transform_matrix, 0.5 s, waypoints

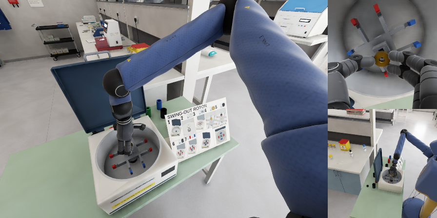R 544 80 180, 3 7 -100, -98 20 -1, 25, tips 0 -26 159, 15 21 160, -15 20 160. Base. Head -11 40. Camera 140 -20 738, 75 -15 -65, -19 -98 0
matrix: -0.201 -0.979 0.030 0.544 -0.977 0.202 0.071 0.080 -0.076 -0.015 -0.997 0.180; gripper: 0.025; thumb: 0.000 -0.026 0.159; index: 0.015 0.021 0.160; middle: -0.015 0.020 0.160
base: 0.000 0.000 0.000
head: -0.192 0.698

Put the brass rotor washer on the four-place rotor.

matrix: -0.201 -0.979 0.030 0.543 -0.977 0.203 0.070 0.080 -0.075 -0.015 -0.997 0.173; gripper: 0.010; thumb: 0.000 -0.021 0.157; index: 0.015 0.017 0.159; middle: -0.015 0.016 0.158
head: -0.190 0.698
